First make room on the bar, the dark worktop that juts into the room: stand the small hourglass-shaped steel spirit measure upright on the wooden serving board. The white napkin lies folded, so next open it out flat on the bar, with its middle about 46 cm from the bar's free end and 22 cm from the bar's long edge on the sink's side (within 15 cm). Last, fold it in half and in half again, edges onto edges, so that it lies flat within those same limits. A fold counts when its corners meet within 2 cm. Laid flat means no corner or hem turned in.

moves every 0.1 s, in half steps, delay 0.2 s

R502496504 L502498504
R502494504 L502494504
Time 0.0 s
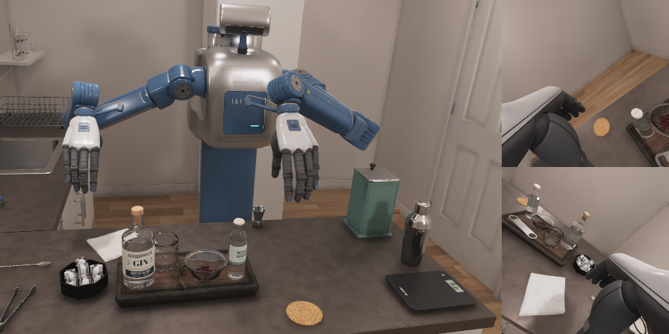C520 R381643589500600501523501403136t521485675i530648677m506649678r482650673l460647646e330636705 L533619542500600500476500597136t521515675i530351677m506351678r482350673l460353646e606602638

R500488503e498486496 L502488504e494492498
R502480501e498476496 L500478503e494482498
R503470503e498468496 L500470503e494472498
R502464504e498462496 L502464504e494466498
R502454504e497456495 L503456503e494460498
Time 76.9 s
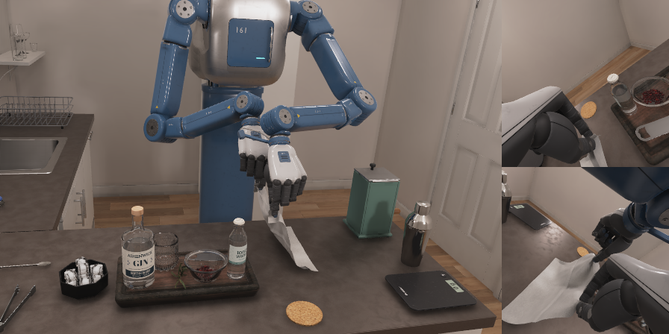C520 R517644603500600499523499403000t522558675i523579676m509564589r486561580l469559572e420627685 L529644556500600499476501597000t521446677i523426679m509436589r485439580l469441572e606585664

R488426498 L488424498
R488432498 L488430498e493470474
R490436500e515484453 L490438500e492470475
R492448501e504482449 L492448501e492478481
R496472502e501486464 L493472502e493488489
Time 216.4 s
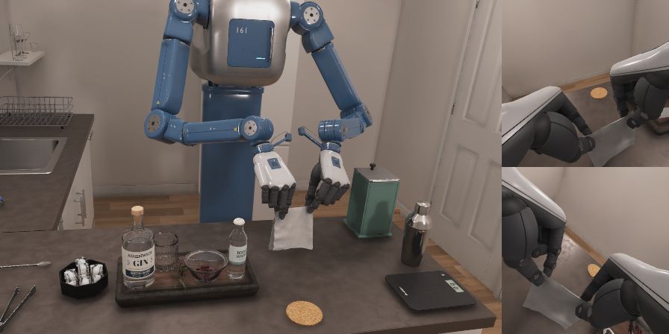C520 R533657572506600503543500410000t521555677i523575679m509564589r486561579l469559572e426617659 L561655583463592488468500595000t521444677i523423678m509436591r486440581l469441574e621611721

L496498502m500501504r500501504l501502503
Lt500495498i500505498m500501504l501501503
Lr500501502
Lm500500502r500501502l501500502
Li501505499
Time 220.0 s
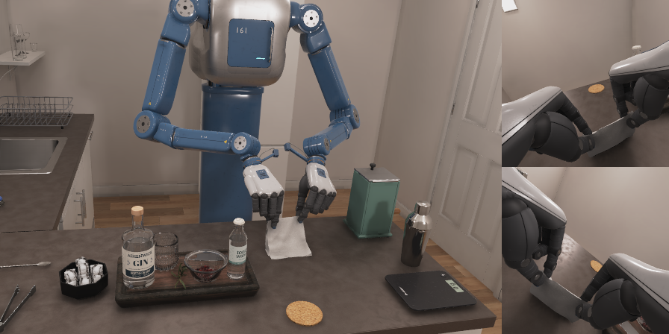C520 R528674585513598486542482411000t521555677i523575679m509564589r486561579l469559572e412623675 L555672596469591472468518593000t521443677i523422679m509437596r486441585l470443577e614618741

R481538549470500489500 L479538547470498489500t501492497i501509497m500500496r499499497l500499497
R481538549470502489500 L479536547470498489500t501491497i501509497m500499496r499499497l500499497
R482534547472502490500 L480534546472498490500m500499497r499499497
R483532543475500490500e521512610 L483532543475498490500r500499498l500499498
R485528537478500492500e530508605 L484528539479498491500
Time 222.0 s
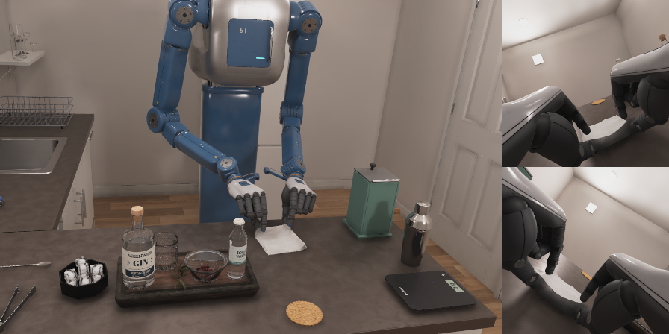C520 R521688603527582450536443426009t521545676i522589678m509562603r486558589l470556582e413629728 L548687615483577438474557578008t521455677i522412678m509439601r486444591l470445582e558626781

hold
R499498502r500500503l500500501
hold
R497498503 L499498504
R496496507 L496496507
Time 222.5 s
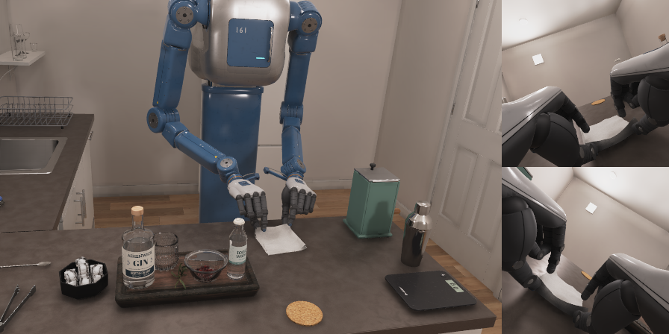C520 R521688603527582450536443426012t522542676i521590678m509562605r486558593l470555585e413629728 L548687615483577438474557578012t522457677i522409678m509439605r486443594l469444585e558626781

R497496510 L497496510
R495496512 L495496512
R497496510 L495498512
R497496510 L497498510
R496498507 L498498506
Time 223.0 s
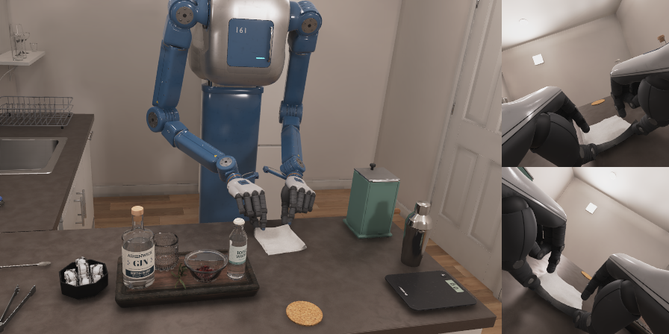C520 R520688605527582450536443426012t522542676i521590678m509562605r486558594l470555585e412629729 L547686617483577438474557578012t522457677i522409678m509439605r486443594l469444585e557625783

hold
L499498502
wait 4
R500500503
hold
R500498503 Li501501500m499500501
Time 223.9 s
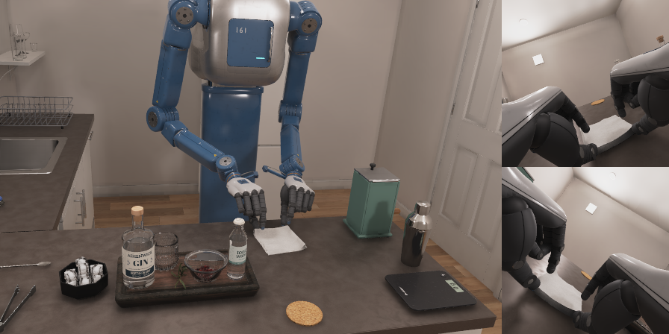C520 R520688606527582450536443426012t522542676i521590678m509562605r486558594l470555585e412629730 L547686618483577438474557578012t522457677i522409678m509439605r486443594l469444585e556625784

hold
hold
R495498512 L498498512
R492498519 L495498522
R490498525 L493496528m499499500
R487494525 L491494529
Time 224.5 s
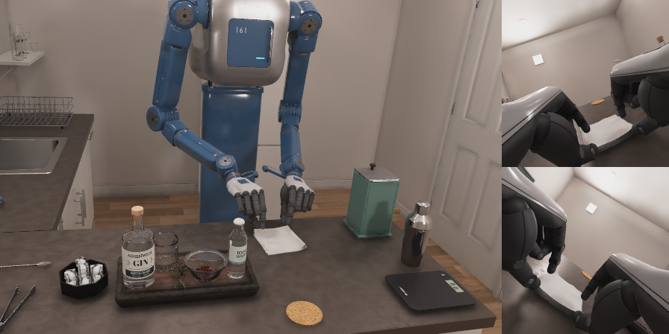C520 R519688608527582450536443426012t522542676i521590678m509562605r486558594l470555585e412629731 L547687619483577438474557578011t522457677i523410678m508439606r486443594l469444585e556625784

R481488526e474492515 L495488532
R476482527 L498482534i501500500
R474476525 L501478537m499500500
R474478525 L500478534i501500500
R483486514 L499486523
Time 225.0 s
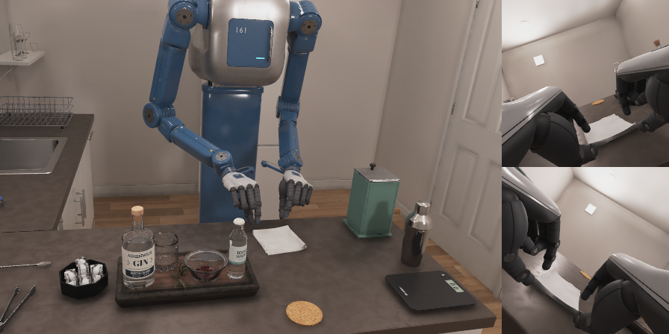C520 R515685614527582450536443426012t522542676i521590678m509562605r486558594l470555585e407627737 L546684627483577438474557578012t522457677i524410678m507438605r486443594l469444585e554622792

hold
Lm499500500
hold
L502498501
Li501500500m499500500
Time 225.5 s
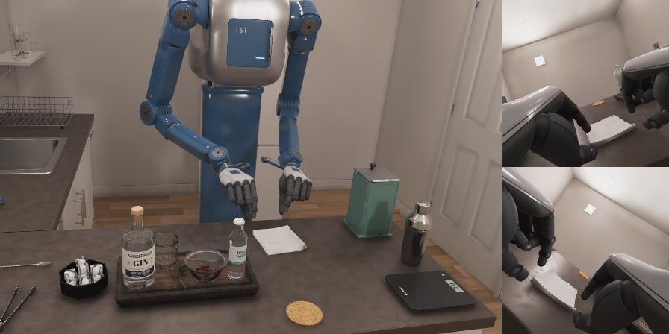C520 R512683617527582450536443426012t522542676i521590678m509562605r486558594l470555585e402625739 L545681631483577438474557578012t522457677i525410678m506438605r486443594l469444585e554620796

R495492506502500501500 L501494496504500501500
R485486509504498501500 L504488480513498500500m499500500e598510472
R478478508506498502500i501500500m499500501 L511480462521494497500m499500500e642514444
R474472510507498501500 L515478453528492494500e650514416
R470468511509496502500 L515480450532494495500i501499500m498500500e628514398
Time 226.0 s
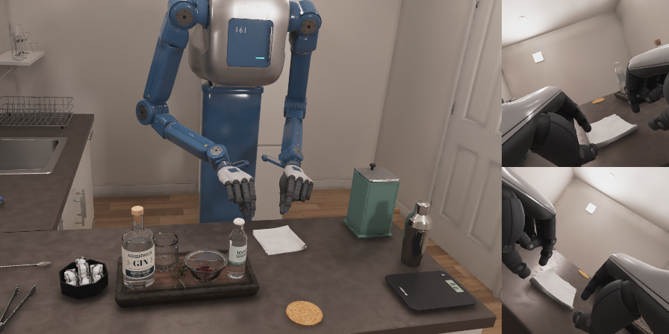C520 R510681618527583452537445425012t522542676i521590678m509562605r486558594l470555585e399624738 L546680628484580443473552581012t522457677i526411678m505438606r486443594l469444585e563621794

R465468510510496503500 L514480449534494497500e594514389
R463470511510496503500 L513482443537496496500e564514382
R461470509512496502500 L514486439535496495500m499501500e539514374
R462472508512496502500 L518494432535496495500i501499500m498501500
R461476504512496505500 L521504424535496495500
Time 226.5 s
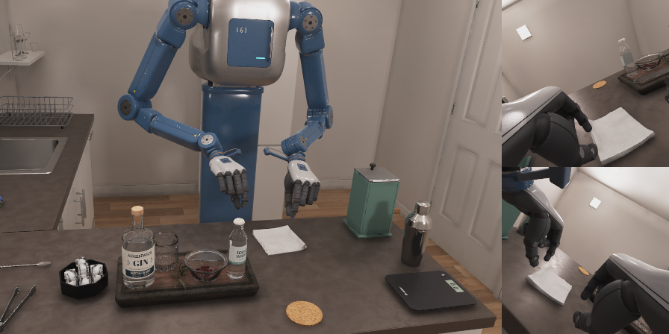C520 R501674621526588460540452422012t522542676i523590678m508562606r486558594l470555585e382618728 L551677614490594468469528591011t522457677i528411678m504438606r486443594l469444585e591625768

R460478501512496505500 L521508421534498497500i501499500
R463480498510496503500 L518514424529500496500m498500500
R470484499507498504500 L516522443521500497500
R482488500 L508530468
R492492504 L505526491
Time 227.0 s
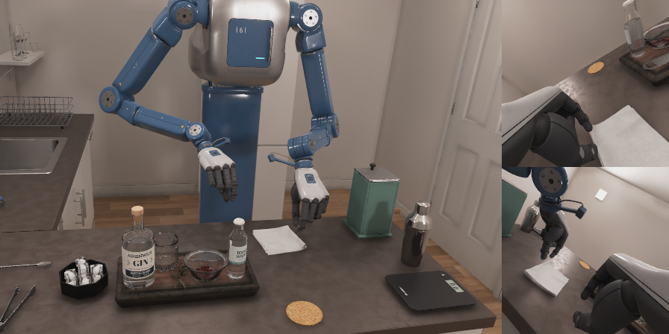C520 R491668621524592469544461419012t522542676i523590678m508562606r486558594l470555585e366610717 L556680595494600497467501594011t522457677i530411678m502438606r486443594l469444585e592627734

R496496505500500500500 L503510503
hold
Rm499500500 L502498501500498500500
hold
L500500500500500500500
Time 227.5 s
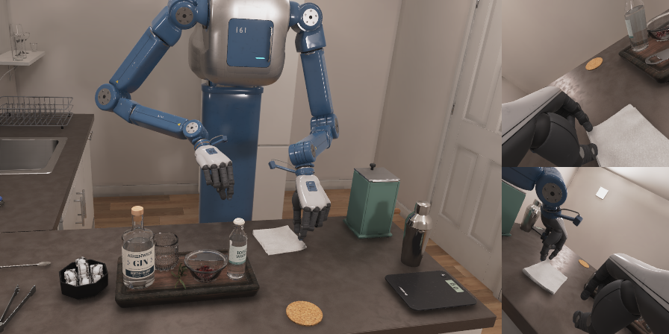C520 R489667621524592470544463418012t522542676i523590678m508562606r486558594l470555585e363607715 L557685593495600499466499594011t522457677i530411678m502438606r486443594l469444585e590626727

hold
Lt500504500i502496501
Ri501500500m499500500 L501496506t500507500i501492501
L501496508t500508500i501491500e507498498
L499496507r499500500
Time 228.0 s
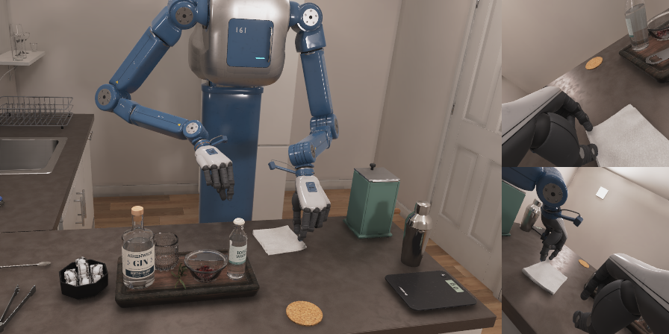C520 R489667621524593471544463418012t522542676i523590678m508562606r486558594l470555585e363607715 L557685593495600499466499594014t521459677i531409678m501438606r486443594l469444585e590626727

Ri501501500m499500499 L501496506
L499496507
Ri501501500m499500500 Li499500500
Rm499500500 L501498506
Rm499500500
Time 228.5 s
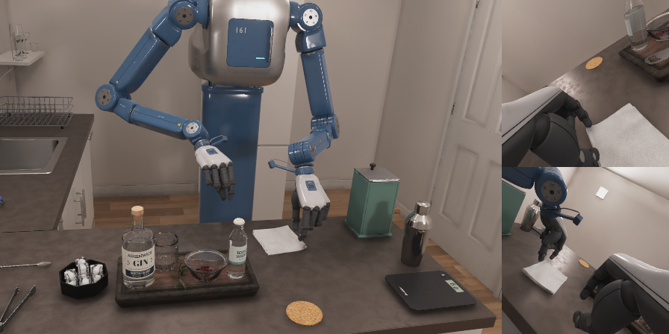C520 R489667621524593471544463418012t522542676i525590678m506562606r486558594l470555585e363607715 L557684594495600499466499594024t521465677i532401678m501438606r485443594l469444585e591626728

hold
Ri501500500m499500500
Lm501500500
Rm499500500
Ri500501500
Rm499500500 L503498503
Ri500501500
Rm499500500
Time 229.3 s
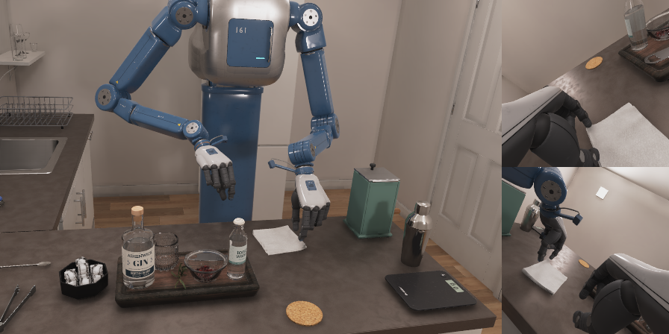C520 R489667621524592471544463418012t522542676i527589678m505562606r486558594l470555585e363607715 L557684594495600499466499594025t521466677i531401678m502439606r485443594l469444585e591626729

Ri501501500m498499500 Li499501500
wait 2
Rm499500499 Lr501500500
Ri501501500m498500499
Li499501500
hold
Rm498500500
Ri501501500
hold
Rr500499500
hold
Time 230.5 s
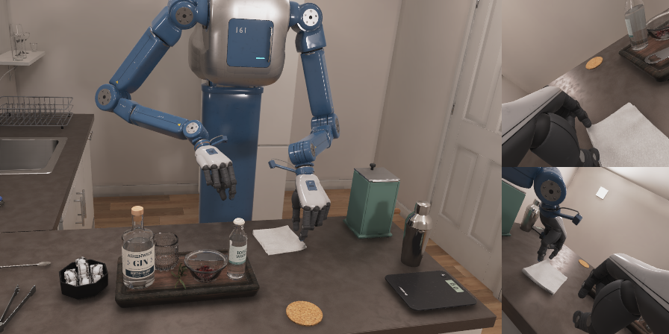C520 R489667621524592471544463418012t522542676i531590678m501562606r486558594l470555585e363607715 L557684594495600499466499594025t521466677i531401678m502439606r486443594l469444585e592626729

hold
Rr499499500
hold
hold
Li499501500
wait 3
Rr499500500
hold
hold
L499500504500492500500
L501500506498484499500
L499502507498480499500
L499504507498482499500
L498508506500488500500
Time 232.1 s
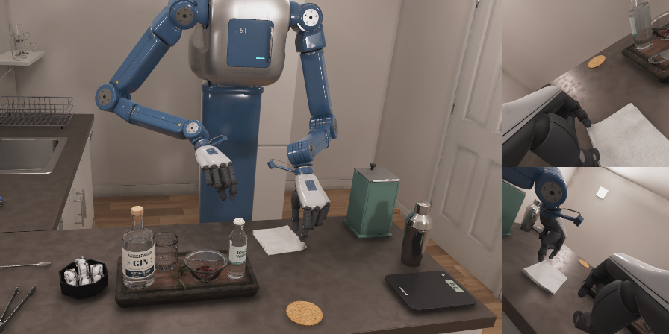C520 R489667621524593471544463418012t522542676i532590678m501561606r484557594l469555585e363607715 L557685595495600499461499592025t521466677i530400679m502439606r486443594l469444585e589627729

L502514504500494500500
L503516503
L505514504
L505512504i496497500m501499500
L503512503i495501500m502499500
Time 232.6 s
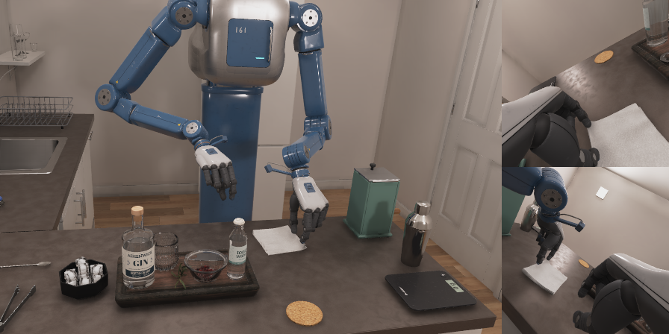C520 R489667621524592471544463418012t522542676i532590678m501561606r484557594l469555585e363607715 L557688595495600498452499588025t521466677i530400679m502439606r486443594l469444585e584628730

Lm503500500
L500500503i496503500
Rr501500500 Lt500498500i497500499m502499501
Lt500493499i498504499m502499499r500500498l501500498
Lt501490498i499507498m502500496r500500496l501499496
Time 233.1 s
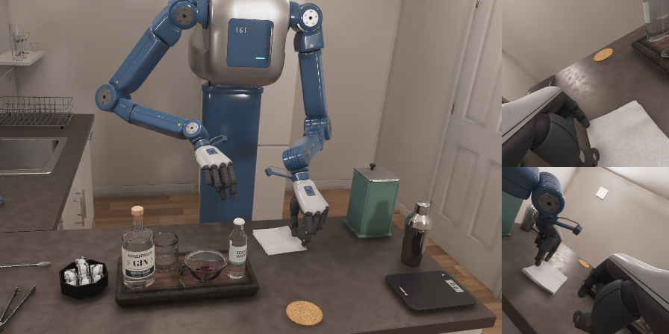C520 R489667621524592471544463418012t522542676i532590678m501561606r484557594l469555585e363607715 L558690595495600498452500588025t521466677i526399679m505439605r486443594l469444585e584629731

Lm501500495r500500496
Rr499500500 Li499505499m501500495r500500496l501499496
Lm501500496r500500496l501499497
Lt500501500i499500500m501500496r500500496l501499497
Lt499502501i498498501m501500496r500499496l500499497
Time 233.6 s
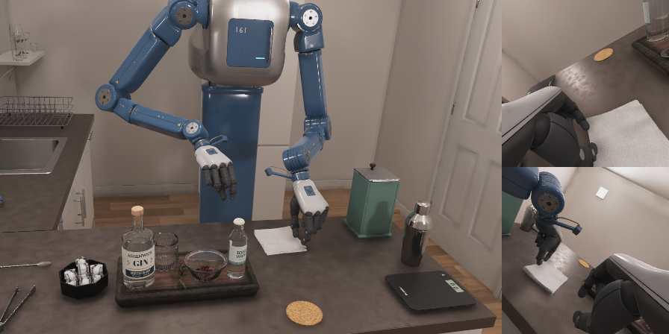C520 R489667621524592471544463418012t522542676i532591678m501562606r485557594l469555585e363607715 L558690596495600498452500588013t522456675i524405677m508439600r486443590l470443581e584629731

Lm501499497
Lt499502501i499498501m500499500r500498499
Lt500500501m500499503r500499502l500501502
Lm500500504r500500503l501501503
Li500501500m500500504r500501504l501501503
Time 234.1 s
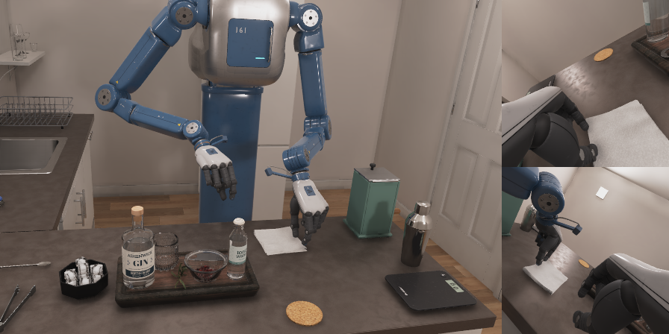C520 R489667621524592471544463418012t522542676i532591678m501562606r484557594l469555585e363607715 L558690596495600498452500588016t522458676i522403678m509438595r486442585l470442576e584629731

Lm500500504l501501503
Lr499500503
Lm500500503l500501502
hold
Lm500500502r500500501l500500501
hold
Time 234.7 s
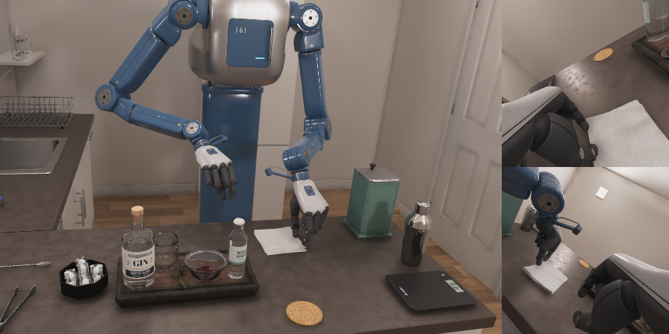C520 R489667621524592471544463418012t522542676i532591678m501562606r484557594l469555585e363607715 L558690596495600498452500588015t522458677i522404678m509438601r486442590l470444582e584629731

Lr500500501
Ll501500501
hold
Lm500500501
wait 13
L502500501
L502506501
L502510501
L500510503
L500506503
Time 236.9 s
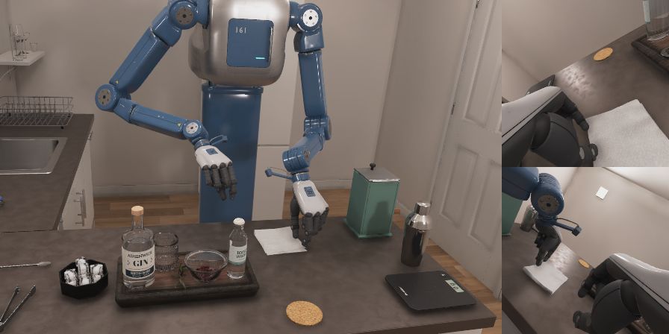C520 R489667621524592471544463418012t522542676i532591678m501562606r484557594l469555585e363607715 L558692595495600498452499588015t522458677i522404678m509438603r486442592l470444583e583629731

L502508504
hold
L500506503
hold
Rr501500500
hold
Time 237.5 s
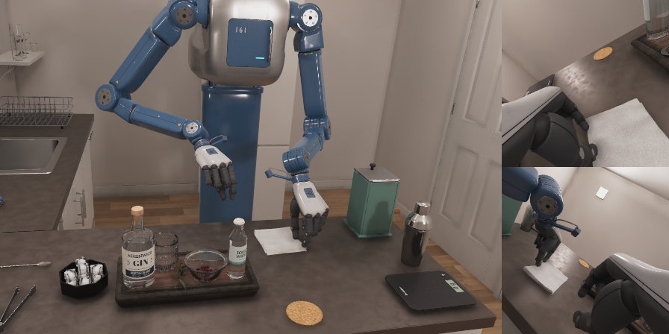C520 R489667621524592471544463418012t522542676i532591678m501562606r484557594l469555585e363607715 L558692595495600498452499588015t521458677i522404678m509438603r486442592l470444583e583629730

hold
hold
hold
hold
hold
hold
hold
hold
hold
hold
hold
Rr499500500
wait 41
Rr500500499
hold
L500494503
L502484504
L502474504
L502466504
L504460508
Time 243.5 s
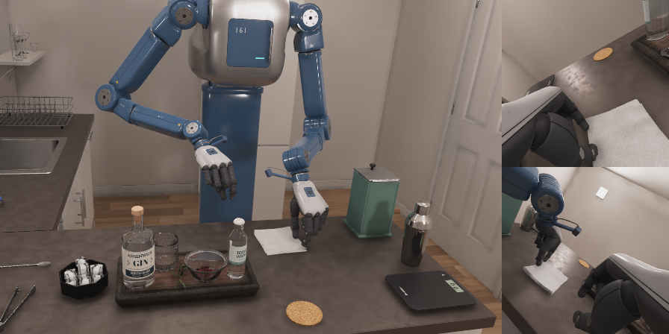C520 R489667621524593471544463418013t522542676i532591678m501562605r484557594l469555585e363607715 L558691595495600498452499588015t522458677i522404678m509438603r486442592l470444583e583629731

L512456517t500506500m499500502r500501502l500500501
L513462521t500508500i500498500
L509480515l500500501
L503494505t500503500
hold
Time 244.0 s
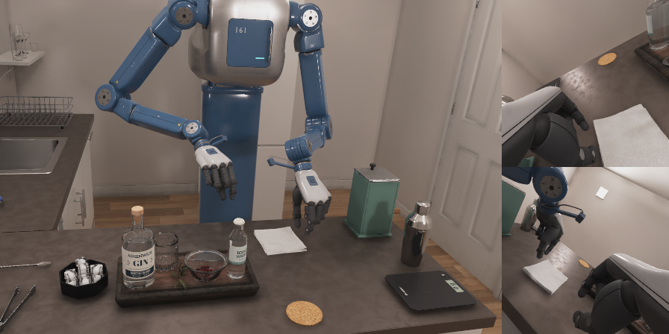C520 R489667621524592471544463418013t522542676i532591678m501562605r484557594l469555585e363607715 L559681598495600497452500588020t521462677i522403678m509439605r486443593l470444584e586628733

Rr501500500 Li499500500
hold
hold
L500498503
hold
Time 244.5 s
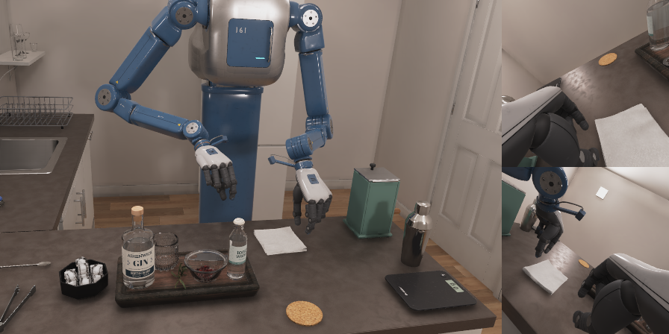C520 R489667621524593471544463418013t522542676i532591678m501562606r485557594l469555585e363607715 L560680599495600498452500588024t521465677i522402678m509438605r486443594l469444584e586628733

hold
hold
hold
hold
hold
hold
hold
hold
Rr499500500
hold
hold
hold
Rr499500500
hold
hold
hold
hold
hold
hold
hold
hold
hold
hold
hold
hold
hold
hold
hold
hold
hold
Li501500500
hold
hold
Li499500500
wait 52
L504480524495504496500
L506462546491510495500
L508448569487514494500e548490573
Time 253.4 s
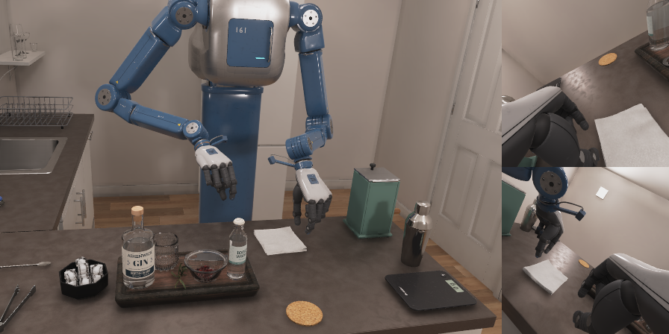C520 R489667621524593471544463418013t522542676i532591678m501562605r483557594l469555585e363607715 L560680599495600497453500588024t521465677i522402678m508438605r486443594l469444584e586628733

L508440582484516492500e558482587
R502498504 L506440593482516493500e559476598
L504446596484516494500e557470601
L504452596487516497500
L502456592488516495500
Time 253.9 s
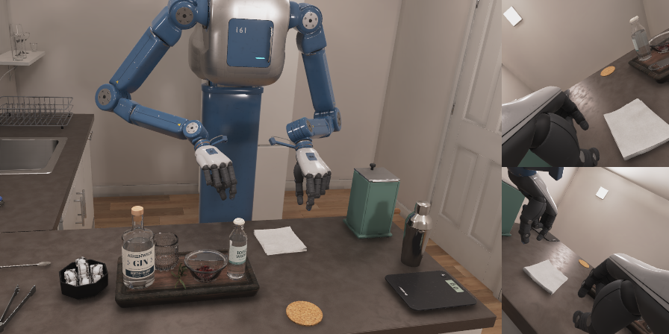C520 R489667621524592471544463418013t522542676i532591678m501562605r483557594l469555585e363608715 L561664620501598482467517593024t521465677i522402678m508438605r486443594l469444584e601623760

L499466580490514497500
L499474561493510499500
L500486534497506500500
L500494513
hold
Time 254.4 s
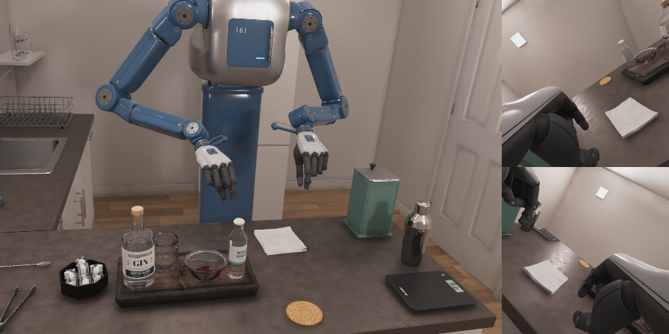C520 R489667621524592471544463418013t522542676i532591678m501562605r483557594l469555585e363608715 L561656637501596473477526594024t521465677i522402678m508438605r486443594l469444584e609615778

hold
hold
hold
hold
hold
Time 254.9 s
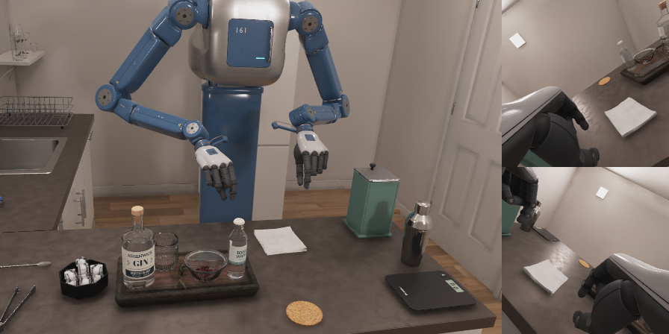C520 R489667621524593471544463418013t522542676i532591678m501562605r483557594l469555585e363608715 L561656638501597474477526594024t521465677i522402678m508438605r486443594l469444584e610614779

hold
hold
hold
hold
hold
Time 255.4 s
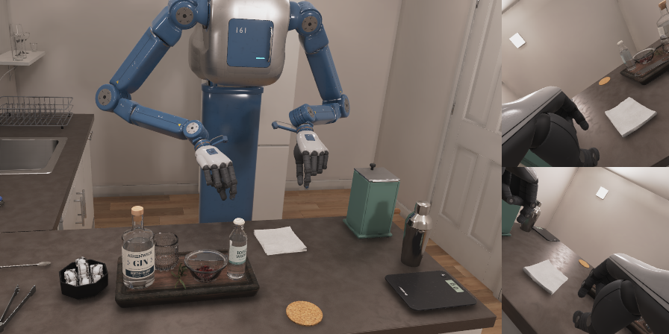C520 R489667621524593471544463418013t522542676i532591678m501562605r483557594l469555585e363608715 L561656638501597474477526594024t521465677i522402678m508438605r486443594l469444584e610614779

hold
hold
hold
hold
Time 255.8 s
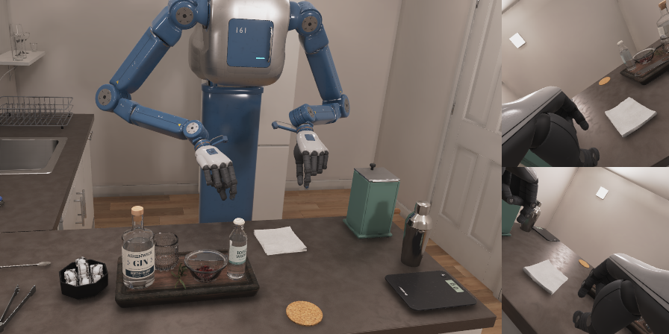C520 R489667621524593471544463418013t522542676i532591678m501562605r483557594l469555585e363608715 L561656638501597474477526594024t521465677i522402678m508438605r486443594l469444584e610614779

hold
hold
hold
hold
hold
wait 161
done
